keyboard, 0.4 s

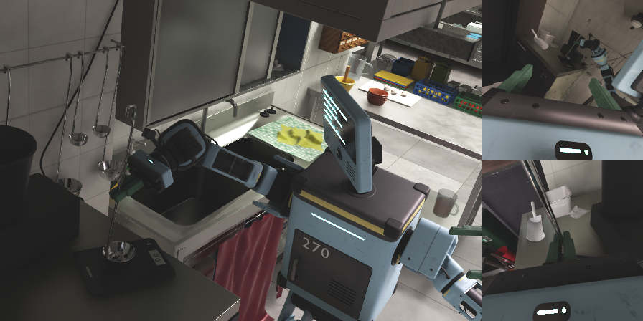R -166 703 1088, -63 37 -68, -74 -1 67, 6. L 623 679 1019, -99 7 -8, -9 -26 96, 110. Camera 936, 8 46 88, 99 -17 0

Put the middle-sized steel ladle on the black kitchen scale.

R> f6 s1 x6
